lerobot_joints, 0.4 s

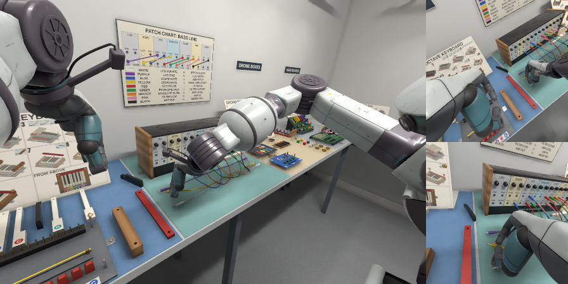R joints 146 11 -109 108 64 -79 140, 723 171 34, 14 31 -94, 85 -52 -4, 0, tips 24 45 133, 27 69 135, 9 55 79. L joints 149 77 -86 111 101 -86 31, 628 384 237, -23 -14 -96, -96 17 21, 8, tips 24 -38 133, 26 -79 136, 8 -54 93. Torso joints 281. Base. Camera 226 441 450, 70 -62 -36, -64 -76 7
{"right_j1.pos": 145.5, "right_j2.pos": 11.4, "right_j3.pos": -109.5, "right_j4.pos": 107.9, "right_j5.pos": 64.5, "right_j6.pos": -78.7, "right_j7.pos": 140.3, "right_grip.pos": 0, "right_thumb_x.pos": 24.4, "right_thumb_y.pos": 45.3, "right_thumb_z.pos": 132.8, "right_index_x.pos": 27.3, "right_index_y.pos": 68.8, "right_index_z.pos": 135.5, "right_middle_x.pos": 8.8, "right_middle_y.pos": 55.3, "right_middle_z.pos": 78.9, "left_j1.pos": 149.4, "left_j2.pos": 77.2, "left_j3.pos": -86.3, "left_j4.pos": 111.1, "left_j5.pos": 101.2, "left_j6.pos": -86.4, "left_j7.pos": 30.8, "left_grip.pos": 7, "left_thumb_x.pos": 23.8, "left_thumb_y.pos": -38.0, "left_thumb_z.pos": 132.9, "left_index_x.pos": 26.1, "left_index_y.pos": -78.6, "left_index_z.pos": 135.6, "left_middle_x.pos": 8.3, "left_middle_y.pos": -54.2, "left_middle_z.pos": 92.7, "t1.pos": 280.9, "forward.pos": 0.0, "left.pos": 0.0, "turn_left.pos": 0.0}

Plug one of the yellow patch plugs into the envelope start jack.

{"right_j1.pos": 147.2, "right_j2.pos": 14.9, "right_j3.pos": -101.7, "right_j4.pos": 119.7, "right_j5.pos": 73.1, "right_j6.pos": -94.2, "right_j7.pos": 155.6, "right_grip.pos": 0, "right_thumb_x.pos": 25.4, "right_thumb_y.pos": 52.2, "right_thumb_z.pos": 129.9, "right_index_x.pos": 29.3, "right_index_y.pos": 61.8, "right_index_z.pos": 131.5, "right_middle_x.pos": 8.8, "right_middle_y.pos": 55.3, "right_middle_z.pos": 78.9, "left_j1.pos": 149.4, "left_j2.pos": 77.2, "left_j3.pos": -86.3, "left_j4.pos": 111.1, "left_j5.pos": 101.1, "left_j6.pos": -86.4, "left_j7.pos": 30.8, "left_grip.pos": 6, "left_thumb_x.pos": 23.9, "left_thumb_y.pos": -37.9, "left_thumb_z.pos": 132.9, "left_index_x.pos": 26.1, "left_index_y.pos": -78.3, "left_index_z.pos": 135.5, "left_middle_x.pos": 8.3, "left_middle_y.pos": -54.3, "left_middle_z.pos": 92.9, "t1.pos": 280.7, "forward.pos": 0.1, "left.pos": 0.1, "turn_left.pos": 0.0}
